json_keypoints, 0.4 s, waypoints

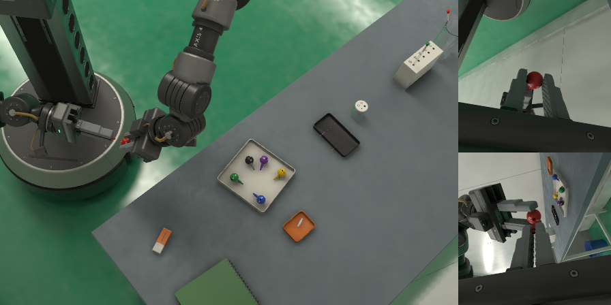R 409 355 146, 16 98 -10, -2 -10 -100, 5. L 423 405 146, -11 -64 -76, 99 -16 0, 22. Camera 928 605 1246, -42 3 -91, -7 100 7
{"right": {"points": [389.6, 237.0, 157.4, 409.2, 356.0, 157.9, 408.8, 353.6, 133.1]}, "left": {"points": [435.8, 481.8, 236.6, 443.8, 401.3, 145.5, 402.5, 408.0, 145.6]}}

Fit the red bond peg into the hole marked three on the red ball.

{"right": {"points": [388.6, 232.3, 157.6, 408.2, 351.1, 155.6, 407.9, 349.1, 135.7]}, "left": {"points": [434.8, 481.3, 236.8, 431.2, 399.8, 148.2, 413.5, 408.4, 143.4]}}
